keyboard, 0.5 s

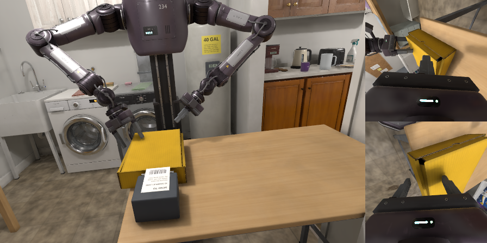R -243 359 778, 43 88 -19, 90 -44 -5, 83. L -50 314 867, -71 58 -39, 66 74 -10, 0. Base. Camera 436, -3 35 94, 100 8 0

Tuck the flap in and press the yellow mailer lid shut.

R> f2 w1 x1 L> d5 r4
